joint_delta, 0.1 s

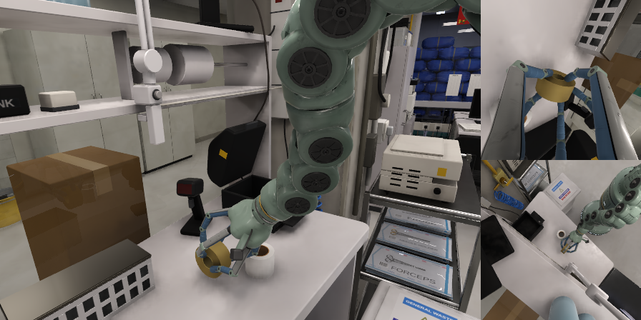R joints -26 16 -20 32 -13 -16 73, 495 347 932, 50 48 -72, 83 -2 56, 48, tips 0 -36 192, 21 -7 189, 18 25 191, -14 20 190, -35 -11 192. Torso joints 227. Camera -65 380 1331, 94 -17 -31, -19 -98 -3

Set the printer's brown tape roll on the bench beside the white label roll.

R497511492499535494488485t500515497i490500497m490486495r504489496l521504494
